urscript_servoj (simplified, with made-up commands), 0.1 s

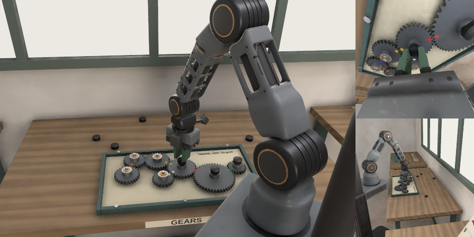R joints 18 31 123 1 26 69, 413 -117 79, 0 0 -100, -100 -3 0, 20. Torso joints 579. Base. Camera -56 577 710, 50 -70 -51, -81 -59 2
servoj([0.3227, 0.5385, 2.1475, 0.0109, 0.4570, 1.2126])
rq_move(202)
set_torso([0.579])
set_base([0.000, 0.000, 0.0000])

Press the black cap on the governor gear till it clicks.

rq_move(255)
